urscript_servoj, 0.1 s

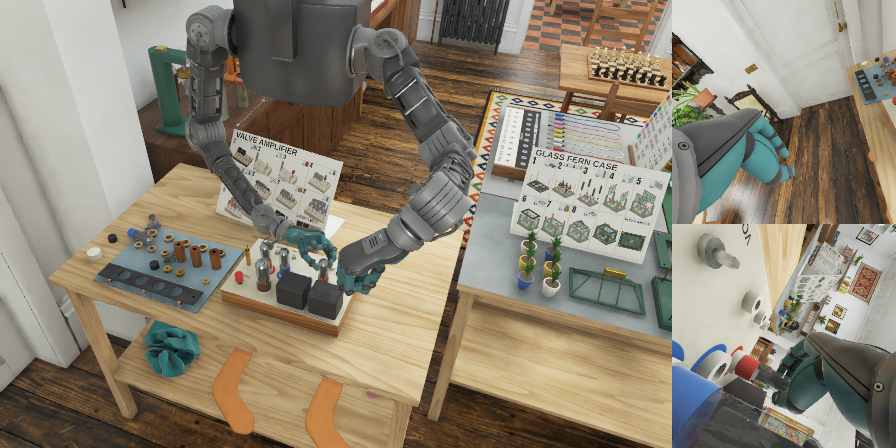R joints 1 14 -60 84 -64 24 -17, 293 180 959, 70 69 -19, -70 71 -2, 23, tips 16 28 124, 24 66 125, 7 65 125, -10 43 56. L joints 61 42 -30 61 84 -89 -54, 652 371 1289, 2 -5 -100, -49 87 -5, 4, tips 15 -33 124, 16 -61 125, 7 -43 74, -10 -40 66. Torso joints 598. Base. Camera 1247 519 1936, -74 -24 -63, -33 94 3
servoj([0.0113, 0.2476, -1.0554, 1.4648, -1.1197, 0.4201, -0.3050]) # right
rq_move(195) # right
set_thumb([0.016, 0.028, 0.124]) # right
set_index([0.024, 0.066, 0.125]) # right
set_middle([0.007, 0.065, 0.125]) # right
set_ring([-0.010, 0.043, 0.056]) # right
servoj([1.0700, 0.7310, -0.5197, 1.0584, 1.4658, -1.5492, -0.9499]) # left
rq_move(243) # left
set_thumb([0.015, -0.033, 0.124]) # left
set_index([0.016, -0.061, 0.125]) # left
set_middle([0.007, -0.043, 0.074]) # left
set_ring([-0.010, -0.040, 0.066]) # left
set_torso([0.598])
set_base([0.000, 0.000, 0.0000])

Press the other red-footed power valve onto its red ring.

servoj([0.0203, 0.2582, -1.0698, 1.4798, -1.1304, 0.4013, -0.2791]) # right
rq_move(234) # right
set_thumb([0.021, 0.065, 0.107]) # right
set_index([0.021, 0.046, 0.118]) # right
set_middle([0.006, 0.046, 0.116]) # right
servoj([1.0708, 0.7312, -0.5197, 1.0583, 1.4658, -1.5501, -0.9496]) # left
rq_move(242) # left
set_index([0.015, -0.060, 0.125]) # left
set_base([0.000, 0.000, 0.0001])
